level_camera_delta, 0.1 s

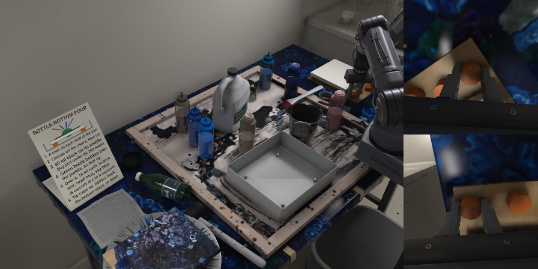R 828 1052 1637, 0 100 0, -75 0 -66, 29. L 694 1052 1535, 0 100 0, -100 0 -3, 29. Base. Camera 1854, 0 64 76, 100 0 0

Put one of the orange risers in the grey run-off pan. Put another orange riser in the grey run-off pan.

R500499500500500500486 L500498500500500500486 B500500500
